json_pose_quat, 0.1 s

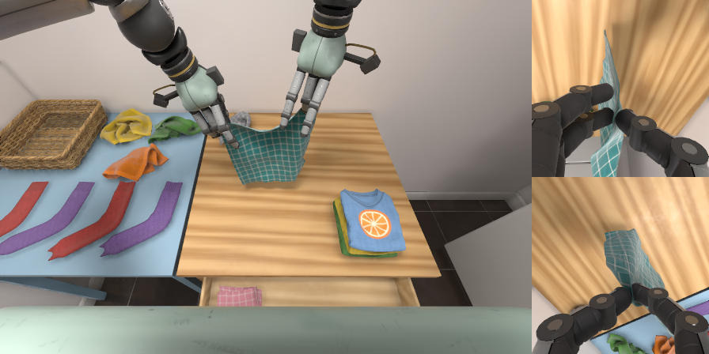R 535 -97 1152, 6 2 -100, -88 47 -4, 0, tips 0 1 139, 23 90 139, 0 15 148, -23 89 139. L 529 96 1101, 13 -35 -93, 99 6 11, 0, tips 0 5 142, 23 -15 147, 0 -13 146, -23 -66 147. Base. Head 0 54. Camera 128 1 1445, 58 0 -82, 0 -100 0
{"right": {"position": [0.535, -0.097, 1.152], "rotation": [0.032, -0.514, 0.857, -0.007], "gripper": 0.000, "thumb": [0.000, 0.001, 0.139], "index": [0.023, 0.090, 0.139], "middle": [0.000, 0.015, 0.148], "ring": [-0.023, 0.089, 0.139]}, "left": {"position": [0.529, 0.096, 1.101], "rotation": [0.170, 0.680, 0.709, -0.084], "gripper": 0.000, "thumb": [0.000, 0.005, 0.142], "index": [0.023, -0.015, 0.147], "middle": [0.000, -0.013, 0.146], "ring": [-0.023, -0.066, 0.147]}, "base": [0.000, 0.000, 0.000], "head": [0.001, 0.950]}

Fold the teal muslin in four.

{"right": {"position": [0.536, -0.098, 1.149], "rotation": [0.049, -0.565, 0.824, -0.010], "thumb": [0.000, 0.002, 0.138], "middle": [0.000, 0.010, 0.146]}, "left": {"position": [0.529, 0.097, 1.109], "rotation": [0.148, 0.688, 0.708, -0.063], "thumb": [0.000, 0.000, 0.140], "middle": [0.000, -0.007, 0.144], "ring": [-0.023, -0.065, 0.147]}, "head": [0.003, 0.950]}
